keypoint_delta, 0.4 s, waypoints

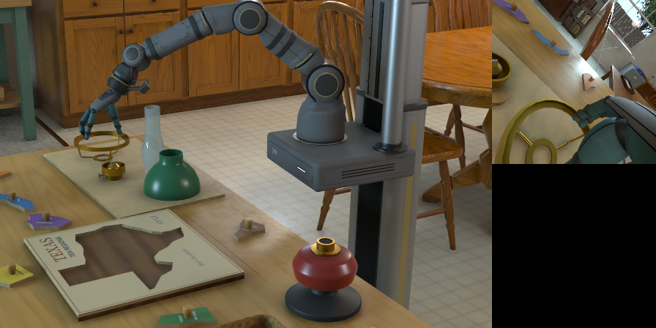R -370 641 2003, 0 100 0, -88 0 -47, 78, tips 12 -6 105, 18 85 106, 3 85 106. Base. Camera 720, 0 34 94, 100 -1 0

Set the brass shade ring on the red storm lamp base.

R500540500500500500500500500t500500500i500500500m500500500
